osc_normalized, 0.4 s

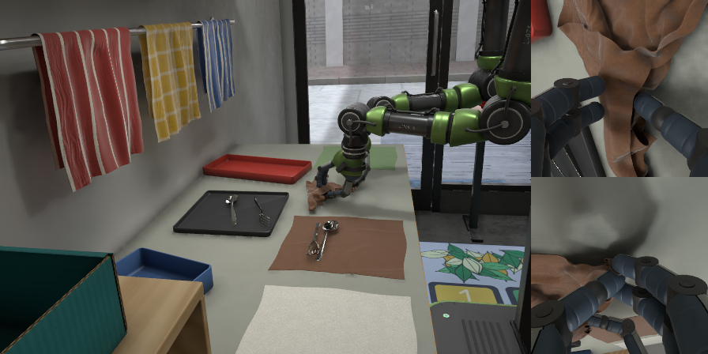R 458 -4 28, 0 53 -85, -99 14 9, 0, tips 0 -5 145, 12 3 148, -12 0 146. L 532 92 37, 57 -36 -74, -63 39 -67, 22, tips 0 20 145, 12 -20 146, -12 -19 147. Base. Camera 381 1334 515, 24 -91 -33, -97 -24 -6

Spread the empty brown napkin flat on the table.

[0.000, 0.000, 0.000, 0.000, 0.000, 0.000, 1.00, 0.000, 0.000, 0.000, 0.000, 0.000, 0.000, 0.000, 0.000, 0.000, 0.000, 0.000, 0.000, 0.000, 0.000, 0.000, 0.80, 0.000, -0.025, 0.000, 0.000, 0.032, -0.002, 0.000, 0.035, 0.000, 0.000, 0.000, 0.000]
